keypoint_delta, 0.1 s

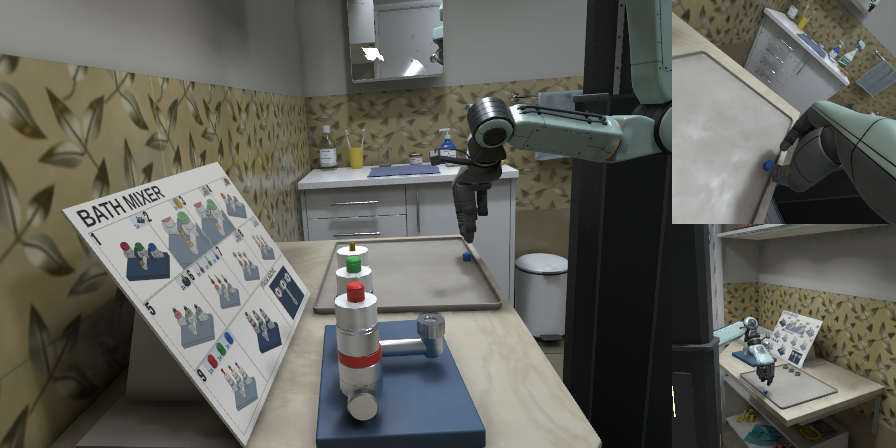R 262 268 977, 0 100 -1, 8 1 100, 15, tips 20 32 148, 21 80 150, 8 53 90, -13 48 80. Base. Camera 337, -2 23 97, 100 7 0

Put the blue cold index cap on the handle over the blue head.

R500504500500500498503499507t500500500i500500500m500500499r500500500 B500500500
